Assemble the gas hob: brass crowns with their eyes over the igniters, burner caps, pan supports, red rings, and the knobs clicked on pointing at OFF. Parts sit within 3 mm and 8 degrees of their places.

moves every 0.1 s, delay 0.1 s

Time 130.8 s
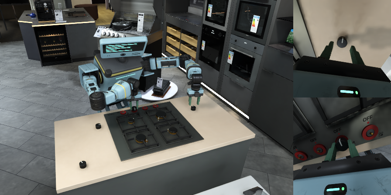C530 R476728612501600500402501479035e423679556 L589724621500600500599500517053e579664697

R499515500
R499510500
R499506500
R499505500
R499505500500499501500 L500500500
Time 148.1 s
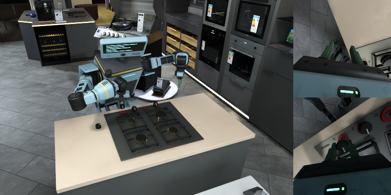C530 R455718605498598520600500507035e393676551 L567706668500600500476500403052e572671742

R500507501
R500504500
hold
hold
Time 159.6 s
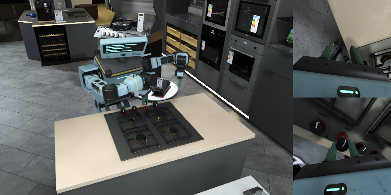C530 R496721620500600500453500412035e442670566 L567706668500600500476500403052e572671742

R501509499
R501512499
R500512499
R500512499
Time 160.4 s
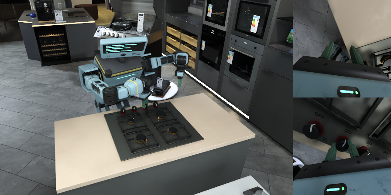C530 R497728620500600500452500412035e442674566 L567706668500600500476500403052e572671742

hold
R500506500
R500509500
R500513500
R500516500
R500517500
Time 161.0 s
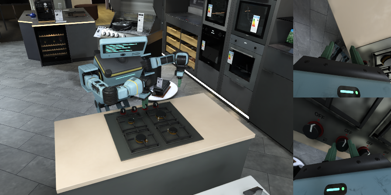C530 R497728620500600500452500412035e442674566 L566706668500600500476500403052e572671742

R499517500
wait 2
R499512500
R499507500
R499506500
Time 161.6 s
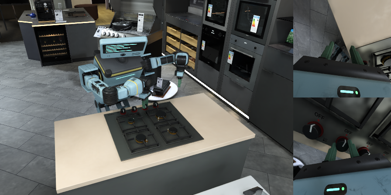C530 R497728620501600500452500412035e442675566 L567706668500600500476500403052e572671742

hold
hold
R499503500
R499501500
R499500500
R500499500
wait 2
R499499500500500501516
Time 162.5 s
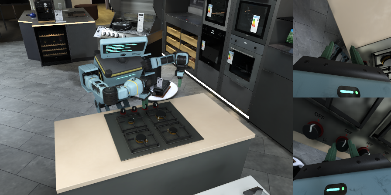C530 R497728620501600500452500412035e442674566 L567706668500600500476500403052e572671742

hold
hold
hold
R500497500
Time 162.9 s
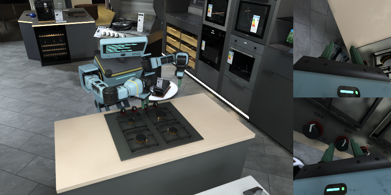C530 R496728620500600500452500412051e442674566 L567706668500600500476500403052e572671742

R500491500e500492500
R494484496e493486496
R484478489e482486489
R473478481
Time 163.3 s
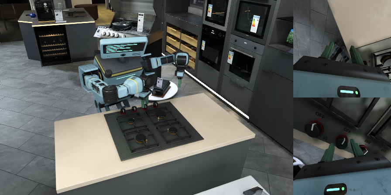C530 R496724619500600500452500412051e441671566 L567706668500600500476500403052e572671742

R464485475
R459489472
R457490471
R457490471
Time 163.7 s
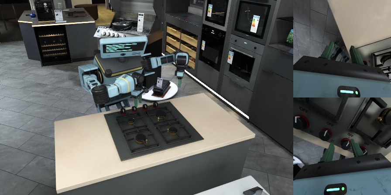C530 R481717609500600500453500412051e425668557 L567706668500600500476500403052e572670742

R457491471
R457492470
R457493470
R457493471
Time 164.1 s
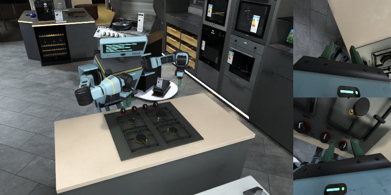C530 R462713596500600499452500412051e401668551 L567706668500600500476500403052e572670742

R457493471e438500504
R457493470e438501509
R457493471e441502514
R457494470e444502519
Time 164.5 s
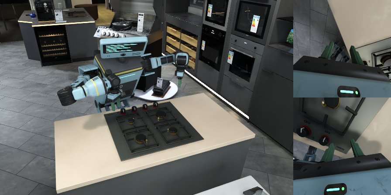C530 R446710585500600499452500412051e374668553 L567706668500600500476500403052e572671742

R457495470
R457495470
R456496470
R458496471
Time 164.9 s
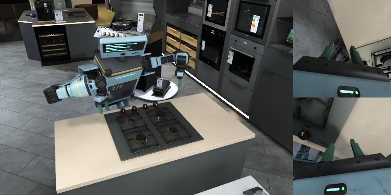C530 R425707571500600499453500412051e350670563 L567706668500600500476500403052e572670742

R459496472
R464497475500500500500
R472498480
R482499487
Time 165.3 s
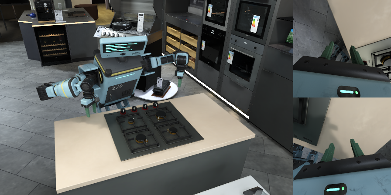C530 R407706559500600500452500412051e335672574 L567706668500600500476500403052e572670742

R491499494
R497500498
R499500499
hold
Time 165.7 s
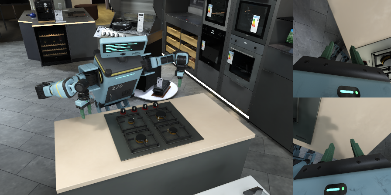C530 R402705555500600500453500412051e332672578 L567706668500600500476500403052e572670742

hold
hold
hold
hold
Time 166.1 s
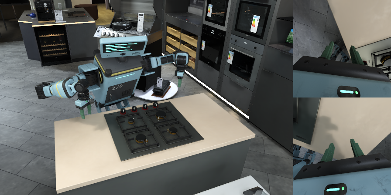C530 R402705555500600500453500412051e332672578 L567706668500600500476500403052e572670742

hold
hold
hold
hold
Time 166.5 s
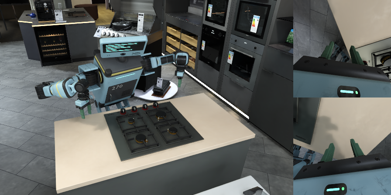C530 R402705555500600500453500412051e332672578 L567706668500600500476500403052e572670742

done
